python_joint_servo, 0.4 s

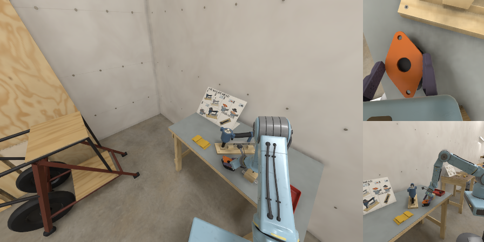R joints -6 56 -17 114 98 59 7, 598 45 849, 46 52 -72, 75 -66 0, 67. Torso joints 583. Camera 21 214 1582, 73 27 -63, 34 -94 0
arm.servo_j([-0.110, 0.984, -0.300, 1.993, 1.713, 1.032, 0.115])
arm.gripper.move(0.067)
torso.move(0.583)

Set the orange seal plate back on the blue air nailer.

arm.servo_j([-0.119, 0.884, -0.313, 2.010, 1.629, 0.997, 0.222])
arm.gripper.move(0.058)
